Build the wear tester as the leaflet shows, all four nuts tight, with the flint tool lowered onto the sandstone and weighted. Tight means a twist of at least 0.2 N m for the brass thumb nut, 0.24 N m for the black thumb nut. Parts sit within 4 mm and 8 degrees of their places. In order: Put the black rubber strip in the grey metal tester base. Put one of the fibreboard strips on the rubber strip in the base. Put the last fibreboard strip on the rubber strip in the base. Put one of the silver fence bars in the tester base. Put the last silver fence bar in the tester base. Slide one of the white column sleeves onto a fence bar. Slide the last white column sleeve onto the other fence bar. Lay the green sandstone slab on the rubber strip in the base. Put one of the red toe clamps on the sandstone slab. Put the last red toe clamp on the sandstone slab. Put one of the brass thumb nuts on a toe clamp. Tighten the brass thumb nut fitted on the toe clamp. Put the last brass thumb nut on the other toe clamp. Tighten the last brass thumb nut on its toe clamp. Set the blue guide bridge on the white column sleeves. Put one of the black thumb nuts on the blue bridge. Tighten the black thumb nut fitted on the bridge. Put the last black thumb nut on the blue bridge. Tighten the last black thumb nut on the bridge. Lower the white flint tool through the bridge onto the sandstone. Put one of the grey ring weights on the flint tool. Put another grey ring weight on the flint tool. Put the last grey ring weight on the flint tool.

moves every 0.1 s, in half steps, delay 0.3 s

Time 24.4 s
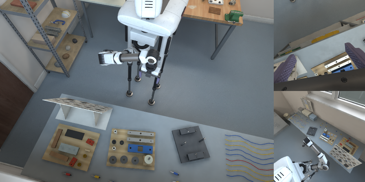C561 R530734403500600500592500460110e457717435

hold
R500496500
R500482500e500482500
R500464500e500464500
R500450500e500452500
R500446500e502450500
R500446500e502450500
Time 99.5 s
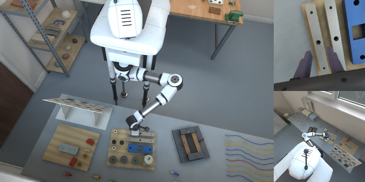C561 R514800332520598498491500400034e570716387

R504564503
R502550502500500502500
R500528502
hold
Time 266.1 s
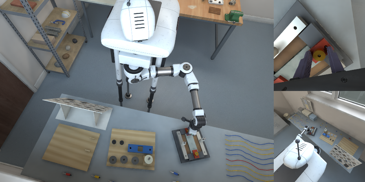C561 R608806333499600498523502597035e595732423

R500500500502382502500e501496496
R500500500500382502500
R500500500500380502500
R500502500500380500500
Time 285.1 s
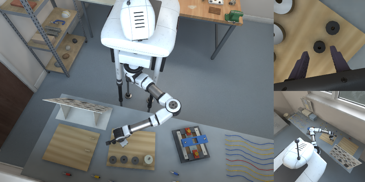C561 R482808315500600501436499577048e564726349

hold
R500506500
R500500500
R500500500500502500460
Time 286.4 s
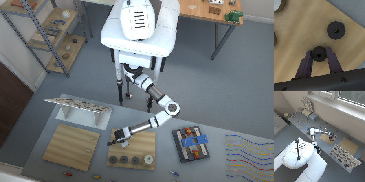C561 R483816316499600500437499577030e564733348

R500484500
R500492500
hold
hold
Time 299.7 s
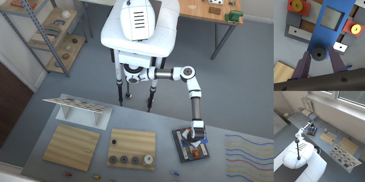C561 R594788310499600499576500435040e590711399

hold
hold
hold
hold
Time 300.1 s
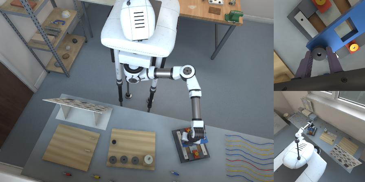C561 R594788310499600498596500473031e589708399

R500500502502534500500
R500500502500570500500
R500500500500598500500
R500500500500610500500
R500500500500618498500
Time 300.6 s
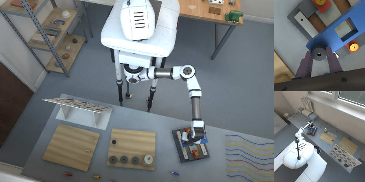C561 R594788310499600499594500466030e589708399

R500500500500620498500
R500500500498620500500e509530506
R500500500498620500500
R500500498498620500500
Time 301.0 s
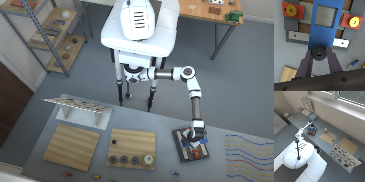C561 R594788310499600499545500411030e590712400

R500500498498620500500
R500500498498620500500
R500500498498620500500
R501500496498620500500
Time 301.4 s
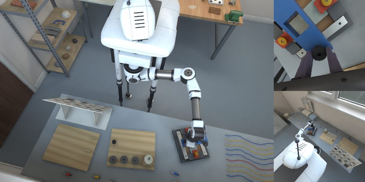C561 R594788310499600500462499408030e592718401

R499500496498620502500
R499500496496622501500
R499500496496622501500
R499500496498620502500
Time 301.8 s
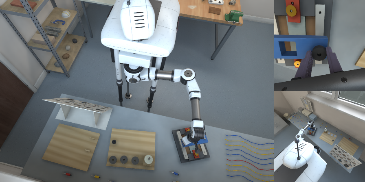C561 R594788310499600500405499468030e592721401

R497500495498620500500
R497500495498620500500
R496500497498620502500
R496502497498620502500
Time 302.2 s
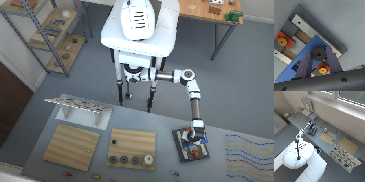C561 R594788310499600500414499551030e593724401

R496502497498622500500
R496502497498622500500
R496502497498620500500
R496502499498620502500
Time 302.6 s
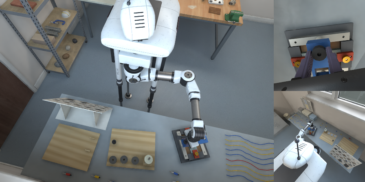C561 R595788310499600499482500598030e593726401

R496502499498618502500
R496502499498606502500
R496502499498586502515
R496502499500548502510
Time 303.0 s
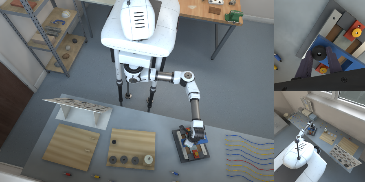C561 R595788310499600499563501577030e593728401

R496502499500506502500
R496502499500462502500
R500500500500430502500
R500498500500402500500e500498500
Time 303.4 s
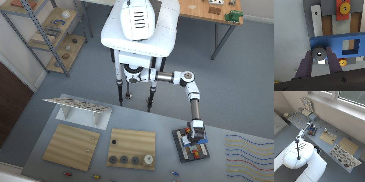C561 R594788310499600499596501528030e594729401

R500500500500386500500
R500500500500378502500
R500500500502376502500
R500500502502376502500
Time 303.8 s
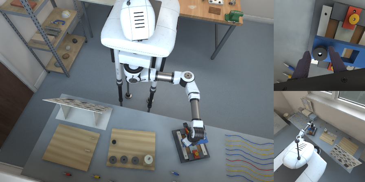C561 R594788310499600499575502566040e593729401

R500500500502376500500
R502500500500376500500
R500500500500376500500
R500500502500376500500
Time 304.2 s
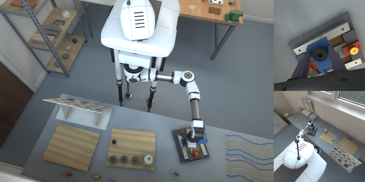C561 R594788310498600499497501600040e593727401

R500500500502378500500
R500500500500378502500
R500500498500376502500
R500500500500376500500
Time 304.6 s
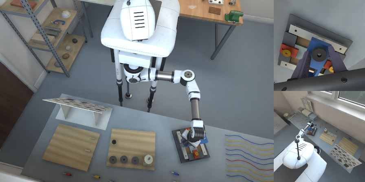C561 R594788310499600499420500560040e593724401

R500500500502376500500
R500500500502376500500
R500498500500376502500e498488500
R500498500500376500500
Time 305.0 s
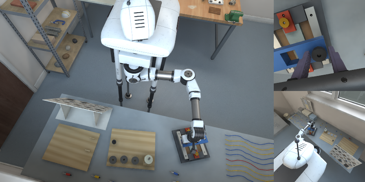C561 R594788310499600499403499477040e592721401

R500500500500376500500
R500500500502378500500
R500500500502378502500
R500500500500376500500
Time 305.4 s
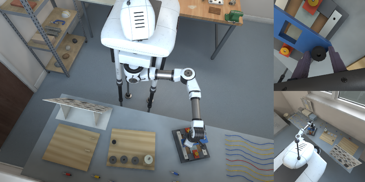C561 R594788310499600499456498410040e592718401

R500500500500376500500
R500500500500376500500
R500500500502382502460
R500500500500414502500e496490497
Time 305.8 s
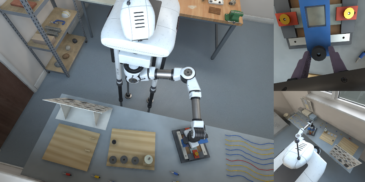C561 R594788310499600499542500409040e591713400

R500498500500452500500
R500500500500480500500
R500500500
hold
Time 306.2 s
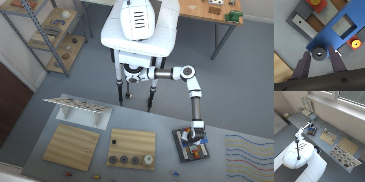C561 R594788310499600499594501465040e589709399

hold
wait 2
R500500500500534500500
R500500500500570500500
R500500500500596500500
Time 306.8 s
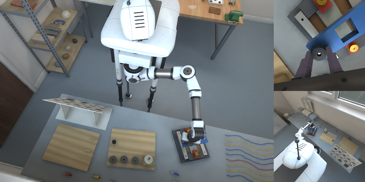C561 R594788310499600499597501474031e589709399

R500502500500610500500
R500502500498618500500
R500502500498620498500
R500502500498620498500
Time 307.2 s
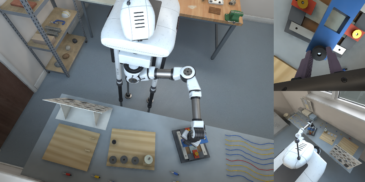C561 R594788310498600499571500430031e590711399

R500502498498620500500
R500502498498620500500
R500502498498622500500
R500502498498622500500e505524505
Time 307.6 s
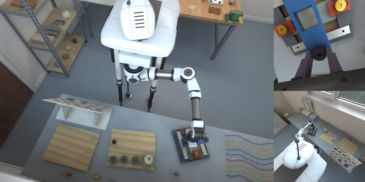C561 R594788310499600499493499400031e591715400

R500502498498620500500
R498502498498620500500
R499502496498620502500
R499502496498620502500
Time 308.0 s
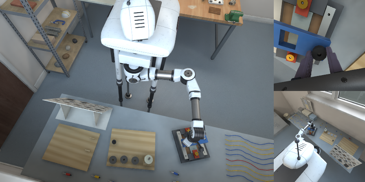C561 R594788310499600500420499440031e592719401

R499502496498620502500
R499502496498622502500
R497502495498622502500
R496502497498620502500
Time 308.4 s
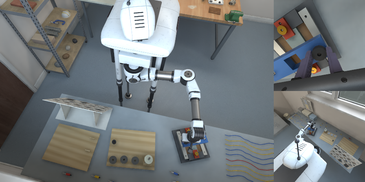C561 R594788310499600500402499521031e593723401

R496502497498620502500
R496502497498620502500
R496502497498622500500
R496502497498622500500
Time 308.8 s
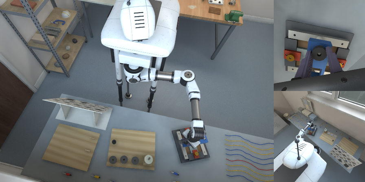C561 R595788310499600499452500588031e593725401

R496502497498620502500
R496502497498620502500
R496502499498618502500
R496502499498606502500
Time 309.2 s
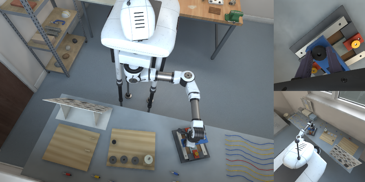C561 R595788310499600499536501593031e593727401

R496502499498586502514
R496502499500548502510
R496502499500506502500
R498502500500462502500
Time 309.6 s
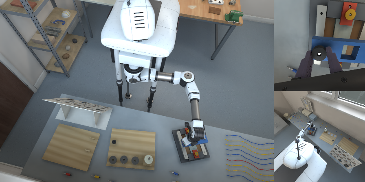C561 R594788310499600499592501540030e594729401

R500500500500430500500
R500500500500402500500
R500500500500386500500e500500498
R500500500500378502500
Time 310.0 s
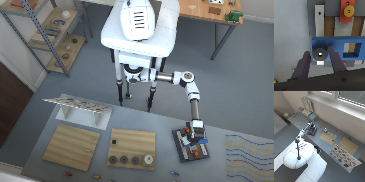C561 R594789310499600499590502544041e594729401

R500500500500376502500
R500500500502376500500
R500500500502378500500
R500500500500378500500
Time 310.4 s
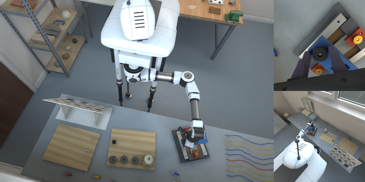C561 R594788310499600498530502595041e594729402

R500500500500376502500
R500498500500376502500
R500500500500376500500
R500500500502376500500
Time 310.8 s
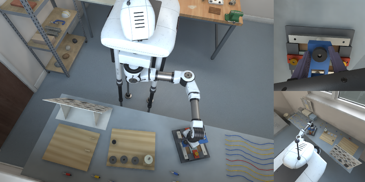C561 R594789310499600499445500584041e593726401

R500500500502376502500
R500500500500376500500
R500500500500376500500
R500500500500376500500
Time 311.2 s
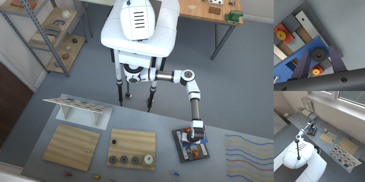C561 R594788310499600499401499510041e593724401

R502500500500376500500
R500500500502378502500
R500498500500378502500
R500500500500376500500
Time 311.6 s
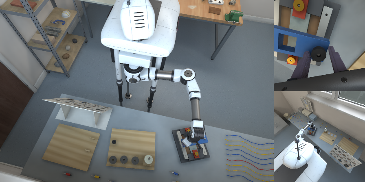C561 R594789310499600499429498429041e592720401

R500500502502376500500
R500500500502376500500
R500500500500376502500e495482495
R500500500500376500500
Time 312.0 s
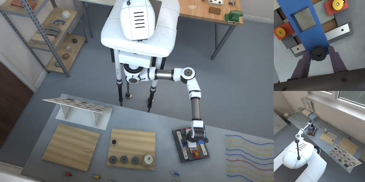C561 R594789310499600499510499400041e591716401

R500500500502384502460
R500498500500416500500
R500500500500450500500
R500500500500478500500
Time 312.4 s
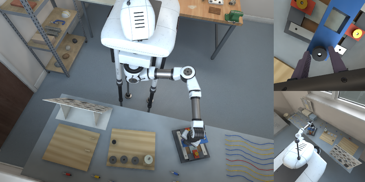C561 R594789310499600499583500444041e590712400

hold
hold
hold
hold
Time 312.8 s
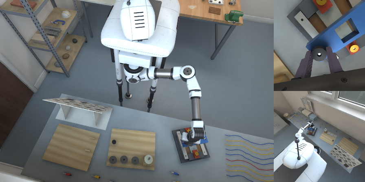C561 R594789310499600499597500474031e589709399

R500500500500534500500
R500500500500570500500
R500500500500598500500e509526506
R500500500500612500500
R500500500500618500500
R500500500498620500500
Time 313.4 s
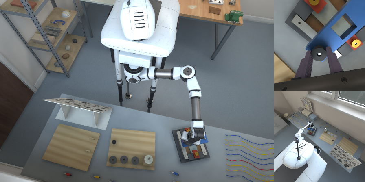C561 R594789310499600499588500452031e590710399

R500500500498620500500
R500500498498620500500
R500500498498620500500
R500500498498620500500
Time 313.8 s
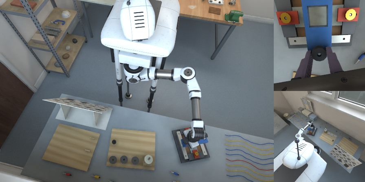C561 R594789310499600499525500403031e591716400

R500500498496620499500
R498500498496622499500
R498500498498622500500
R498500498498620500500
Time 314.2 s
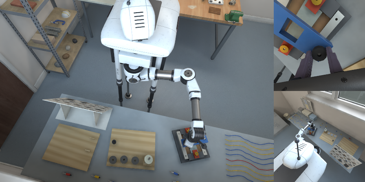C561 R594789310499600500443499418031e592719400

R498500498498620500500
R498500498498620500500e504522503
R498500498498620500500
R498500498498620500500
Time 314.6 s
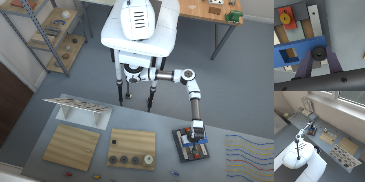C561 R594789310499600499400499490031e593722401

R496500497498622500500
R496500497498622502500
R496500497498620502500
R496500497498620500500
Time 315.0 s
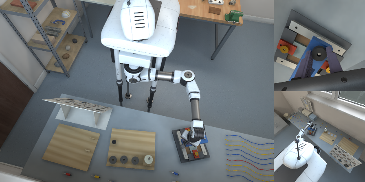C561 R594789310499600500427500569031e593726401

R496500497498622500500
R496500497498622502500
R496500497498620502500
R496500499498618502500
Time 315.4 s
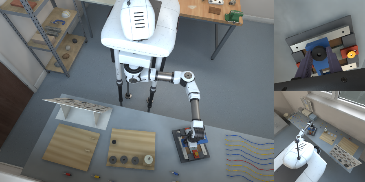C561 R595789310499600500505500600031e593728401

R496500499498606502500
R496500499498588502515
R496500499498548502510
R496500499498506502500
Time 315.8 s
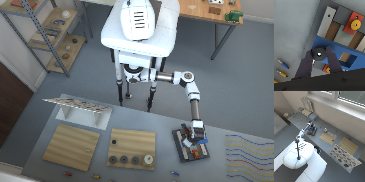C561 R594789310499600500579501562031e593729401

R498500500500462502500
R500500500500430502500
R500500500500404500500
R500500500500388500500
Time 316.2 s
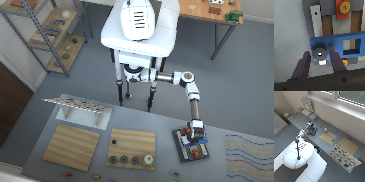C561 R594789310499600499596501528046e594730401

R500500500502382500500
R500502500502382502500
R500500500500382502500e500500498
R500500500500380500500
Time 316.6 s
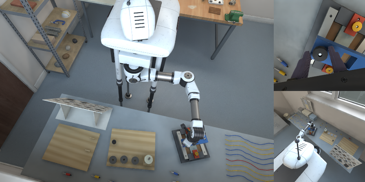C561 R594789310499600499561502579041e593728402

R500500500500380500500
R500500500500382500500
R500500500500382502500
R500500500500380502500
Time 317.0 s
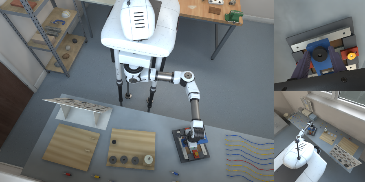C561 R594789310499600499480501598041e593728401

R500500500502380500500
R500500500502382500500
R500500500500382500500
R502500500500380500500
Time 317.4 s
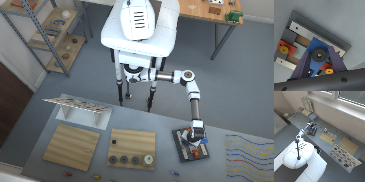C561 R594789310499600498413500550041e593725401

R500500500500380502500
R500500500500382502500
R500500502502382500500
R500498500502380500500
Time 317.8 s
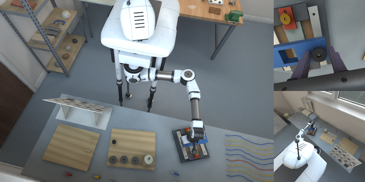C561 R594789310499600499405499467041e593722401

R500498500500380500500
R500500500500388500460
R500500500500418500500
R500500498500452500500
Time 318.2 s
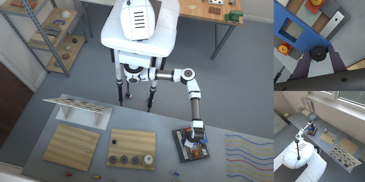C561 R594789310499600499462499407041e592719401

R500500498500480500500
hold
hold
R500500500500500500500
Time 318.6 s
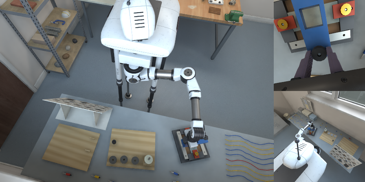C561 R594789310499600499522499402031e591716400

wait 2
R500500498500534500500e504516501
R500500498500570500500
R500500498500598500500
R500500498500610500500
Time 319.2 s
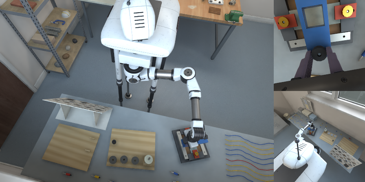C561 R594789310499600499525499403031e591715400

R500500498498618500500
R500500498498620500500
R500500498498620500500
R498500498498620500500
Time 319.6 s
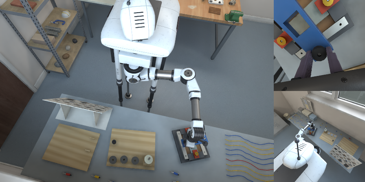C561 R594789310499600499465499406031e592719401

R499500496498620500500
R499500496498620500500
R499500496498620500500
R499500496498620500500
